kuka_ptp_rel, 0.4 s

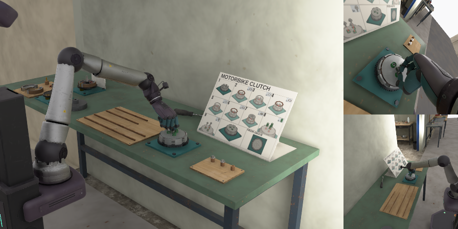R joints -23 29 -32 88 -24 61 90, 561 -112 62, 0 1 -100, 11 -99 -1, 0, tips 17 35 106, 20 56 108, 6 45 63, -10 42 56, -22 42 51. Torso joints 540. Base. Camera -635 -1314 787, 66 66 -36, 70 -71 0

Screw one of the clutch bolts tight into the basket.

PTP_REL {A1 4.79, A2 11.64, A3 -3.27, A4 -17.19, A5 13.45, A6 24.42, A7 20.77}
GRIP(0.0)
